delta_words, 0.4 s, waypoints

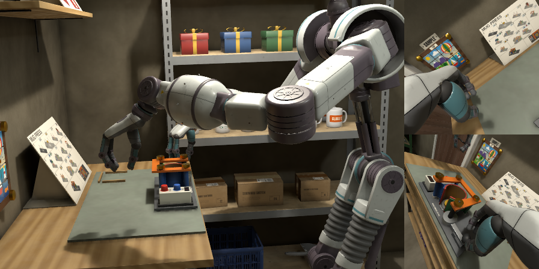R -95 515 1913, 0 100 0, -82 0 -58, 25, tips 21 36 153, 34 81 155, 9 81 155. L -259 404 1444, -1 100 0, 100 1 -2, 28, tips 21 -34 153, 34 -82 155, 10 -82 155. Base. Camera 623, -1 22 98, 100 3 0

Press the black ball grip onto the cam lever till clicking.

R left 30 up 80 near 5 tipaway 0 open 28t500484500i499515499m500515499 L down 1 open 1t500500500i500500500m500500500 B500500500
